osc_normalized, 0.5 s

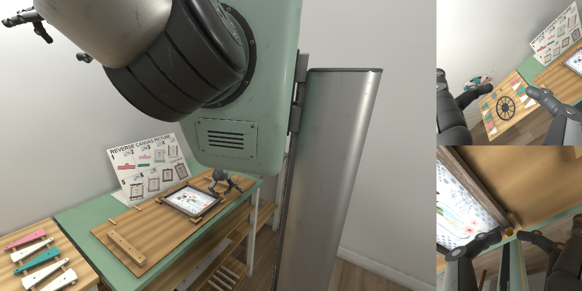R 214 -435 46, -6 11 -99, -76 -65 -3, 23, tips 0 -21 129, 23 102 129, 0 19 131, -23 102 129. L 499 12 666, 68 -34 -65, -73 -45 -52, 53, tips 0 36 132, 23 -103 129, 0 -34 134, -23 -102 129. Base. Camera -32 434 611, 28 -91 -32, -95 -30 2

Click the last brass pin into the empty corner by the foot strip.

[0.020, -0.023, 0.011, 0.264, 0.171, -0.002, 0.65, 0.000, 0.000, 0.000, 0.000, 0.000, 0.000, 0.000, 0.000, 0.000, 0.000, 0.000, 0.000, 0.000, 0.000, 0.000, 0.000, 0.000, 0.000, 0.15, 0.000, 0.000, 0.000, 0.000, 0.000, 0.000, 0.000, 0.000, 0.000, 0.000, 0.000, 0.000, 0.000, 0.000, 0.000]
